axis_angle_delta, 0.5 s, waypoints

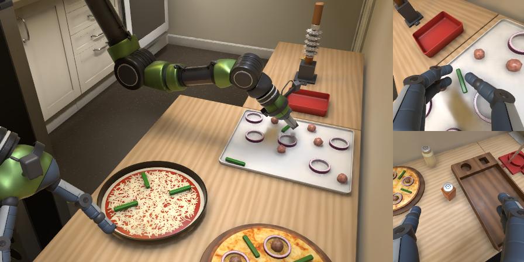R 472 -453 1027, 58 -35 -74, -42 -90 10, 126, tips 0 -75 146, 12 74 147, -12 74 147. L 714 270 853, 32 66 -68, 67 -66 -32, 21, tips 0 20 146, 12 -18 147, -12 -18 146. Base. Camera 741 -688 1439, -26 78 -57, 95 32 0

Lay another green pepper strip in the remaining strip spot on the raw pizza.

right position: 0.0 0.0 0.0
left position: 0.0 0.0 -2.9; rotation: 0.03 0.10 0.99 1.1; gripper: 2.0; thumb: 0.0 0.0 -0.1; index: 0.0 0.0 -0.1; middle: 0.0 0.0 0.0
base: 0.0 0.0 0.0
